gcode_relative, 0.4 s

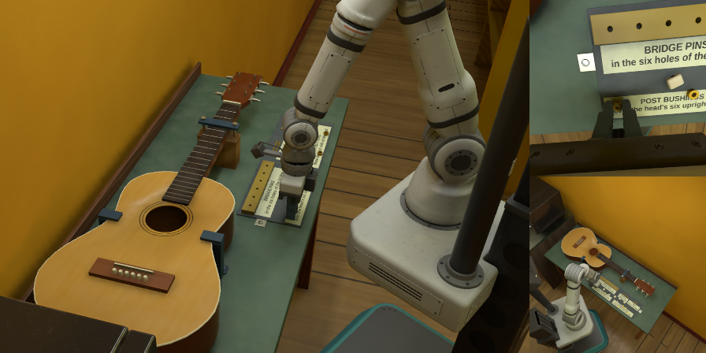R 299 214 19, 0 0 -100, 47 -88 0, 12. Base. Camera -342 1083 940, 51 -61 -61, -74 -67 5

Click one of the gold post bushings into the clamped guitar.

G91 G1 X49.5 Y-21.4 Z43.9 A0.0 B0.0 C0.0 S0.0
